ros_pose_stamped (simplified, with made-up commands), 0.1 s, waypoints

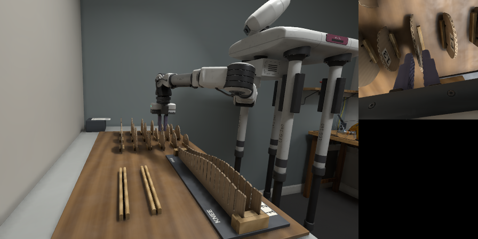R 654 -47 105, 0 0 -100, -100 -1 0, 14. Base. Camera 842 786 286, -31 -94 -16, -95 30 5
pose: {position: {x: 0.6543, y: -0.0472, z: 0.1047}, orientation: {x: 0.709, y: -0.705, z: 0.002, w: 0.001}}
gripper: {position: 0.0141}
base: {forward: 0.0000, left: 0.0000, turn_left: 0.000}

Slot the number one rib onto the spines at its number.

pose: {position: {x: 0.6541, y: -0.0477, z: 0.0949}, orientation: {x: 0.707, y: -0.707, z: -0.001, w: -0.001}}
base: {forward: -0.0005, left: 0.0004, turn_left: 0.000}
